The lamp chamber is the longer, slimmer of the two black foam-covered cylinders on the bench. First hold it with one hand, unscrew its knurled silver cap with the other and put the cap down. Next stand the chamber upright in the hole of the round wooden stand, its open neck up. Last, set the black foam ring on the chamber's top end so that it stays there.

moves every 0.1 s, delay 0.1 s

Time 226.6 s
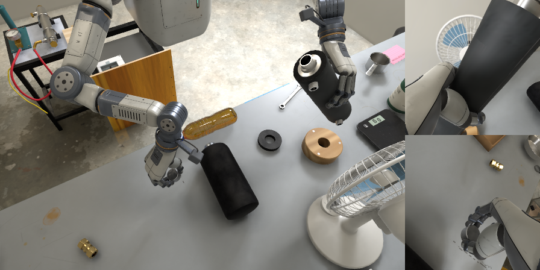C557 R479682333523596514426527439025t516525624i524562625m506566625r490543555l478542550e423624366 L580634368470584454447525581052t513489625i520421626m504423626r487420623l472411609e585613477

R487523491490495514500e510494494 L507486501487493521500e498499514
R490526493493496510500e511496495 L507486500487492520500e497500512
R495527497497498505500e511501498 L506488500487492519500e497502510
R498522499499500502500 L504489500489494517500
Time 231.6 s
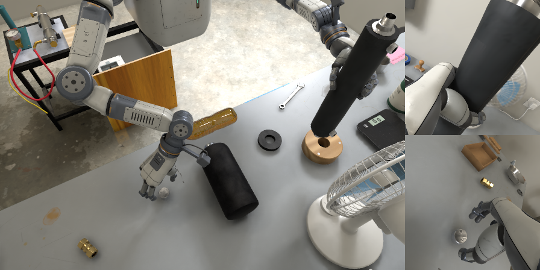C557 R472686330500600501428500430061t515509625i524584625m506585626r490540566l479539560e426618362 L595625367473538411407512534051t514488625i520420626m504423626r487420623l472411609e572635480

R495476514e491481495 L516513499502489499500
R495479515e492483496 L514518500502492499500
R495482514e493485497 L511519500501495500500
R496484512e494488498 L507517500
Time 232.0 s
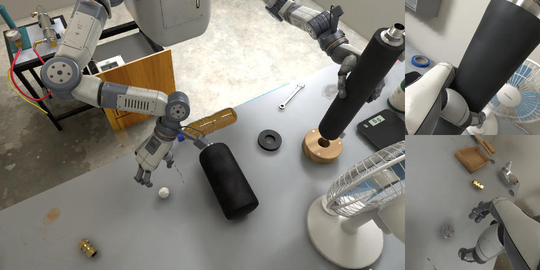C557 R470677335500600500428500430061t515509625i524584625m506585626r490540566l479539560e423612360 L601631367486540409403512520051t514488625i520420626m504423626r487420623l472411609e568639477

R496486511e495488498 L505515500500499500500
R497491508e497493499 L503509500
Re500496499
L499499501
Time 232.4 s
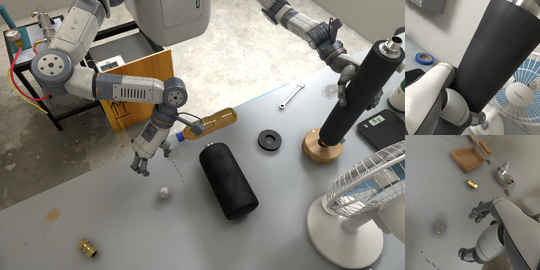C557 R468671340500600500428500430061t515509625i524584625m506585626r490540566l479539560e421607359 L604638367488539409402512518051t514488625i520420626m504423626r487420623l472411609e566642477

hold
hold
hold
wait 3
L500500501
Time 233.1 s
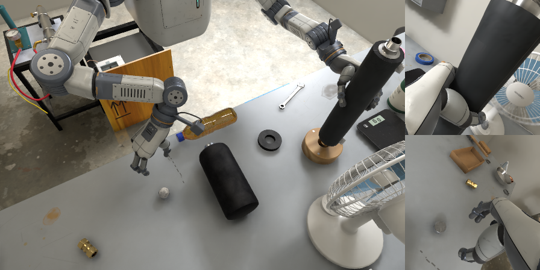C557 R468671340500600501428500430061t515509625i524584625m506585626r490540566l479539560e421607359 L604638367488539409402512518051t514488625i520420626m504423626r487420623l472411609e565642477

L500502502
L501504502
L501504502
hold
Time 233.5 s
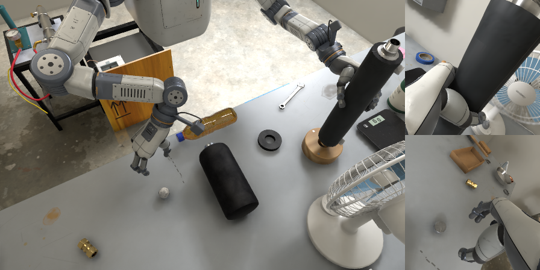C557 R468671340500600501428500430061t515509625i524584625m506585626r490540566l479539560e421607359 L604640367488539409402512518051t514488625i520420626m504423626r487420623l472411609e565642478

hold
hold
hold
L500500501
L500502501
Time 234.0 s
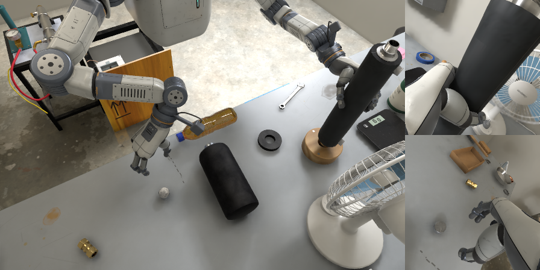C557 R468671340500600501428500430061t515509625i524584625m506585626r490540566l479539560e421607359 L604640367488539409402512518051t514488625i520420626m504423626r487420623l472411609e565642478

L500503501
L499503500
L499504501
L500504501
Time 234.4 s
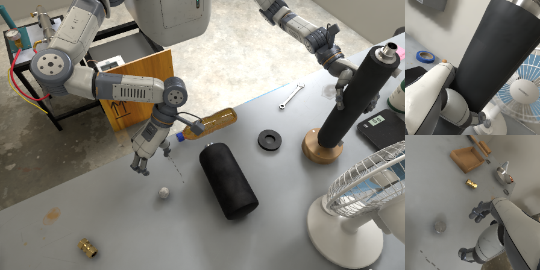C557 R468671340500600501428500430061t515509625i524584625m506585626r490540566l479539560e421607359 L604642367488539409402512518051t514489625i520420626m504423626r487420623l472411609e564643478

L500503501
L499503500
L499504500
L500504501
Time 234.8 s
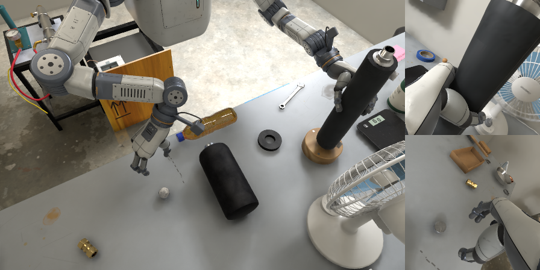C557 R468671340500600501428500430061t515509625i524584625m506585626r490540566l479539560e421607359 L604644367488539409402512518051t514488625i520420626m504423626r487420623l472411609e563644478

L500503501
L500503501
L500503501
L500503501
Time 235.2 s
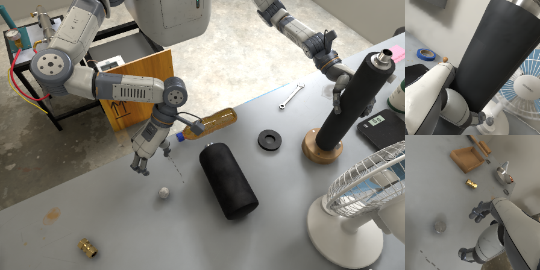C557 R468671340500600501428500430061t515509625i524584625m506585626r490540566l479539560e421607359 L604647368488539409402512518051t514488625i520420626m504423626r487420623l472411609e562644478

L500503500
L500503500
L499503501
L499505501501500500500
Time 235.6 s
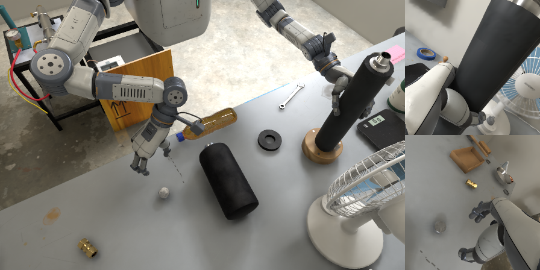C557 R468671340500600501428500430061t515509625i524584625m506585626r490540566l479539560e421607359 L604648367488539409402512518051t515488625i520420626m504423626r487420623l472411609e561645478

L500498500t500476497i501501500r500503500
hold
hold
hold
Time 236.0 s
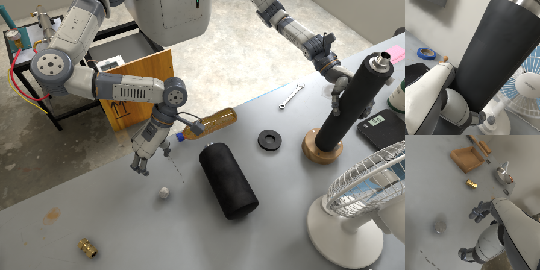C557 R468671340500600501428500430061t515509625i524584625m506585626r490540566l479539560e421607359 L604648367488540409402512518051t514488625i521420626m504423626r487420623l472411609e562645478

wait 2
L500500501t500482498m500513496
Lt500494500i500501500m500505499r500501500
L500500501500500500500t500501500i500499500m500499500r500499500l500499500
Lt500503500i500496500m500497500r500496500l500497499
Lt500504500i500494500m500495500r500495500l500495498
L500500500t500515499i500482499m501484499r500482499l500487494
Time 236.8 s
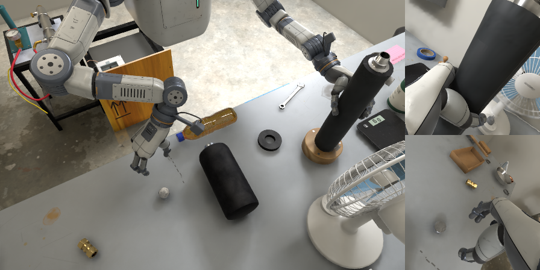C557 R468671340500600501428500430061t515509625i524584625m506585626r490540566l479539560e421607359 L604648368488539409402512518060t515493625i521416626m503419626r487417623l472409609e561645478

Lt501520498i500475497m501470498r501479499
Lt501522496i500482499m500477499
Lt501510498i500494499r501491499l499494497
Lt500501500i500500501m500499500r500495499
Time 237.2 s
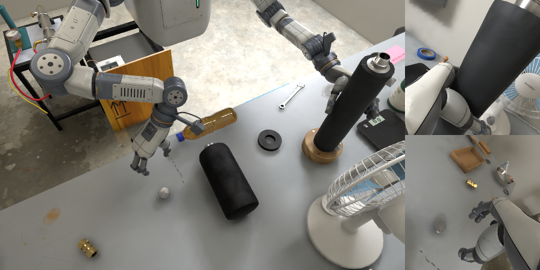C557 R468671340500600501428500430061t515509625i524584625m506585626r490540566l479539560e421607359 L604648367488540409402512518096t515514622i521393624m504393625r487397622l472399604e561645478

Ll500497498
Li500498499
hold
hold
Lt500499500
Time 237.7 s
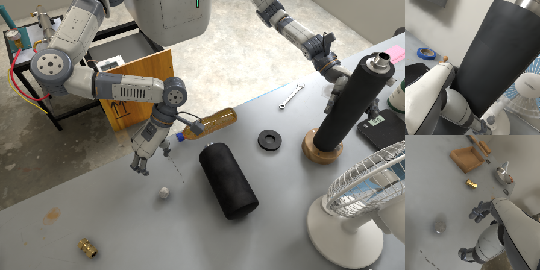C557 R468671340500600501428500430061t515509625i524584625m506585626r490540566l479539560e421607359 L604648368488540409402512518096t515513623i521394624m504393626r487393621l472396602e562645478

hold
L501500502t500499500
L502500512
L503500524
L505501534
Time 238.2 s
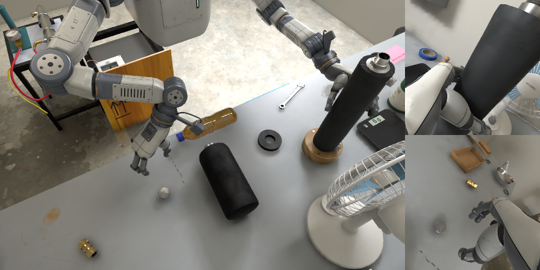C557 R468671340500600501428500430061t515509625i524584625m506585626r490540566l479539560e421607359 L605648371488540409402512518096t515512623i521394624m504393626r487393621l472396602e562644480

L505501540
L502502545502499500500
L496503545505499500500
L481505530510499500500
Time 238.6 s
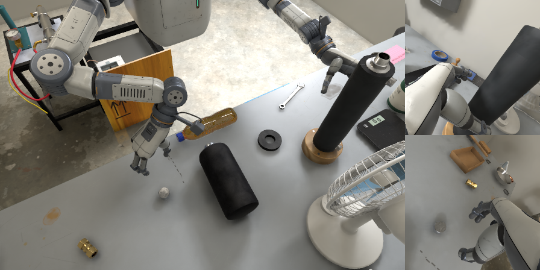C557 R468671340500600501428500430061t515509625i524584625m506585626r490540566l479539560e421607359 L606649389489542410402512518096t515512623i521394624m504393626r487393621l472396602e560639496

L467508512515498501500e491499511
L461509500517498501500
L461509494518498500500
L460509492518498500500
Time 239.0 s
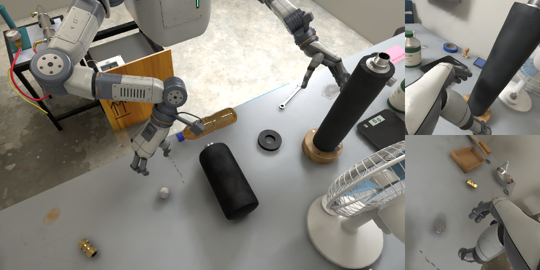C557 R468671340500600501428500430061t515509625i524584625m506585626r490540566l479539560e421607359 L592653394491561421402507517096t515512623i521394624m504393626r487393621l472396602e556637503

L460509491517498500500
L459511490517498500500
L461515490517498500500
L464524488515498500500
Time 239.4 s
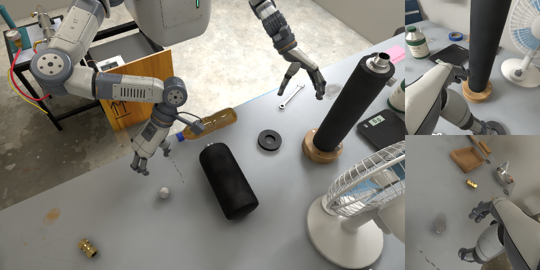C557 R468671340500600501428500430061t515509625i524584625m506585626r490540566l479539560e421607359 L574659391494579439401503514096t515512623i521394624m504393626r487393621l472396602e556645490

L469533487512499500500e486515470
L477538487508500500500e487510482
L487538489504500500500e487506492
L493534491e489504497
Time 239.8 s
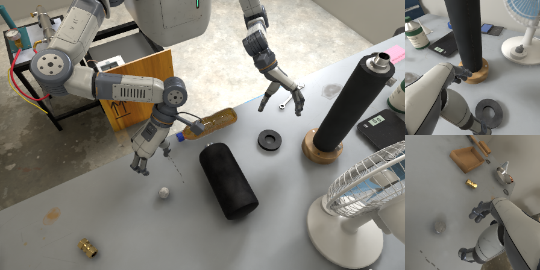C557 R468671340500600501428500430061t515509625i524584625m506585626r490540566l479539560e421607359 L562676385495588453401501512096t515512623i521394624m504393626r487393621l472396602e548653477

L496527493e493503499
L498516496
hold
hold
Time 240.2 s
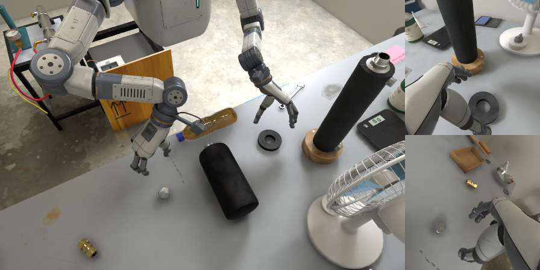C557 R468671340500600501428500430061t515509625i524584625m506585626r490540566l479539560e421607359 L561684383494588453401500512096t515512623i521394624m504393626r487393621l472396602e546653476

hold
hold
hold
L501500500
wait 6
Lm500501500
Li498500500m500518499r500509502l500502501
Li496500500m500544487r500533497l501520507
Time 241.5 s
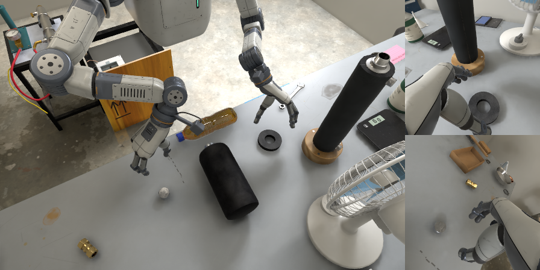C557 R468671340500600501428500430061t515509625i524584625m506585626r490540566l479539560e421607359 L561684383494588453401500512096t515512623i521394624m504398626r487395622l472396602e546653476

Li495500500m501557463r501560474l505550499
Lm502541455r503555449l507562473
Li498501500m502519467r499532453l505543454
Lm501504487r500507472l502516462
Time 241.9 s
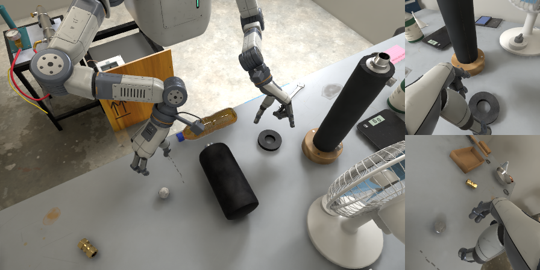C557 R468671340500600501428500430061t515509625i524584625m506585626r490540566l479539560e421607359 L561684383494588453401500512072t515512623i516394624m506455582r489459577l478461581e546653476

Lm500502493r501501490l500501480
Lm500501495r501500495l501500496
Lr501500498l501500498
Lr500500498l501500498
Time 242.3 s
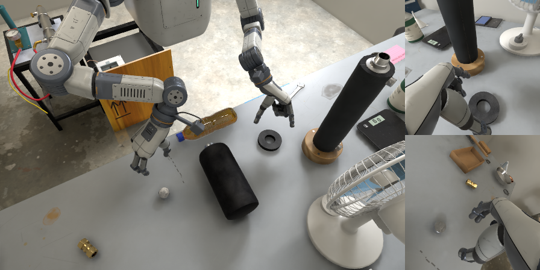C557 R468671340500600501428500430061t515509625i524584625m506585626r490540566l479539560e421607359 L561684383494588453401500512071t515512623i516395624m506456575r490460567l479462562e546653476

Lr500500499l500500498
hold
Ll500499499
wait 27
L499512498501500500500t500499501i500501501
L499523495
L498526494
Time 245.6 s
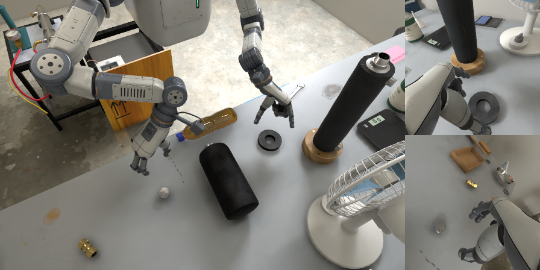C557 R468671340500600501428500430061t515509625i524584625m506585626r490540566l479539560e421607359 L561687383494588454401500512071t515511623i516395624m506457575r490460566l479461559e545654476

L498525494
L499523495
L499519496
L499515497
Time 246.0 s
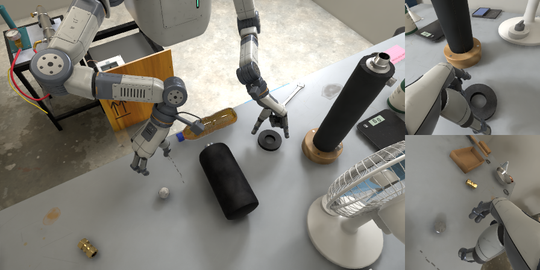C557 R468671340500600501428500430061t515509625i524584625m506585626r490540566l479539560e421607359 L561697380494588454401500512068t515511623i516398625m506457575r490460566l479461559e543655474

L499511498
L500506498
hold
L500500500
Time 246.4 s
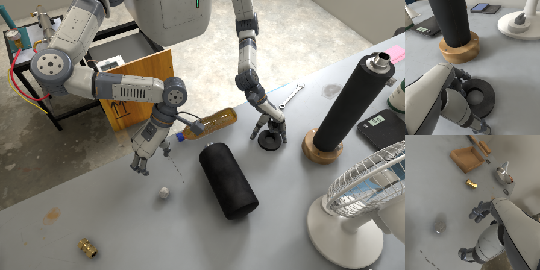C557 R468671340500600501428500430061t515509625i524584625m506585626r490540566l479539560e421607359 L560702379494588454401500512068t515511623i516398625m506457575r490460566l479461559e542656473

Lt500491501i499506500e503499499
Lt500485501i499512500
hold
Lt499496500
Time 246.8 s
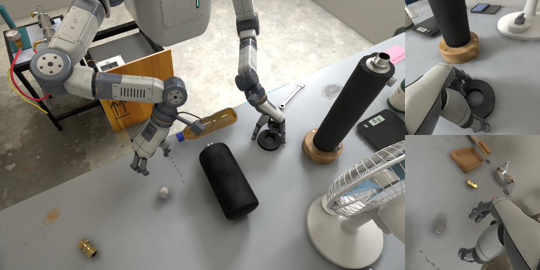C557 R468671340500600501428500430061t515509625i524584625m506585626r490540566l479539560e421607359 L560702379494588454401500512057t515503625i515405627m506457575r490460566l479461559e542655473

Lt499498500
Lt500497500i500501500m500500499
Lr500500499
Lt500497500
Lt500501500i500500501
Li500499500r500500501
hold
L500500500t500501500
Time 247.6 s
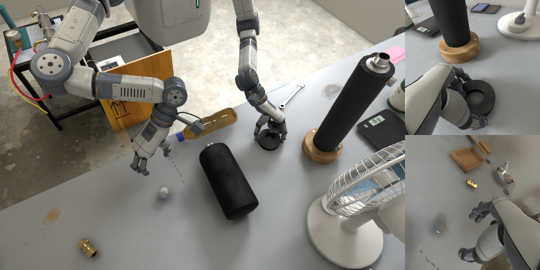C557 R468671340500600501428500430061t515509625i524584625m506585626r490540566l479539560e421607359 L560702379494588454401500512050t515497624i515409625m506457574r490460566l479461559e542655473

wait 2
Le513496497
Le525491495
Le529488493
Le527487491
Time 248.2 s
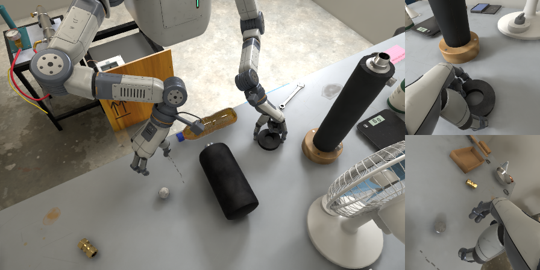C557 R468671340500600501428500430061t515509625i524584625m506585626r490540566l479539560e421607359 L560702379494588453401500512051t515498624i515408625m506457574r490460566l479461559e548653472

Le525487490
Le524486489
L500500501e523486488
Lt500499500e520485487
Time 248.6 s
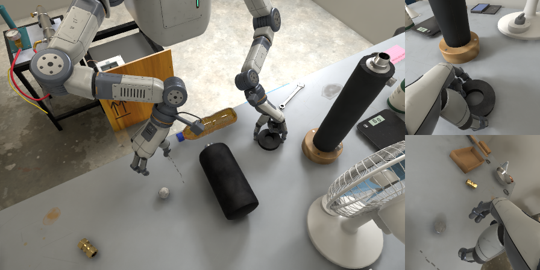C557 R468671340500600501428500430061t515509625i524584625m506585626r490540566l479539560e421607359 L560702379494588453401500512051t515498624i515408625m506457574r490460566l479461559e559648468

Le518485486
Le517485485
L500501500e515485485
Le514484484
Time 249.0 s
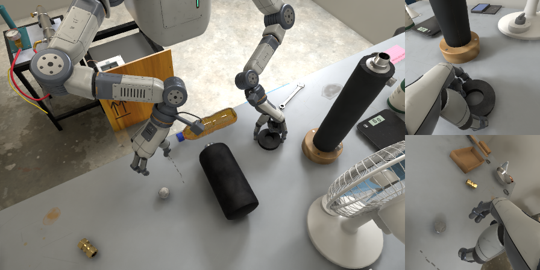C557 R468671340500600501428500430061t515509625i524584625m506585626r490540566l479539560e421607359 L560702379494588453401500512050t515498624i515408625m506457574r490460566l479461559e569639461

L501500500501500500500e512484484
L501493501e510486489
L500481500t499499500e509488497
L500471500t499500500e509489501
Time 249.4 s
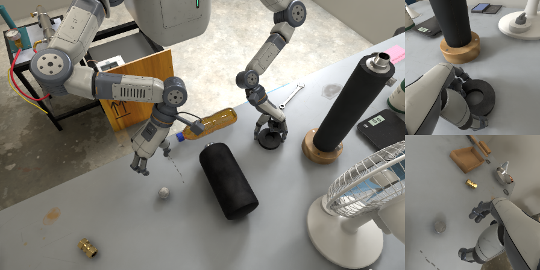C557 R468671340500600501428500430061t515509625i524584625m506585626r490540566l479539560e421607359 L560701380494588454401500512050t515498624i515408625m506457574r490460566l479461559e573634457

L501464500e510487502
L502457499e511485501
L504452499e511483500
L505450499e511482500
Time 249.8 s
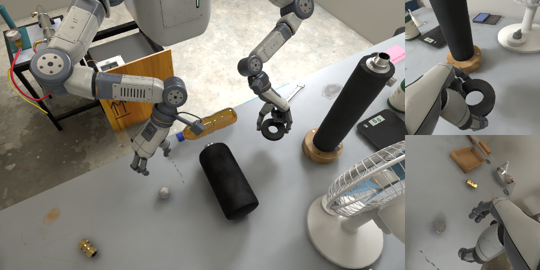C557 R468671340500600501428500430061t515509625i524584625m506585626r490540566l479539560e421607359 L561685379494588454401500512050t515498624i515408625m506457574r490460566l479461559e578628457

L506448499500499500500e511480498
L506446498e511477495
L506447498e510475494
L507447498e507477493
